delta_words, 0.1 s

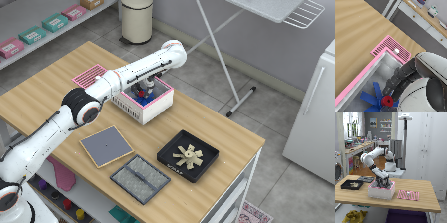R -38 1250 1332, 1 100 0, -79 1 61, 18, tips 21 47 176, 34 86 178, 9 85 177, -14 58 84, -30 58 76. Base. Camera 1318, 4 71 70, 100 -6 0

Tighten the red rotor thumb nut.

R left 1 near 1 tipaway 0 close 15t502512497i499494498m500495498r500501496l500501497 B500500500
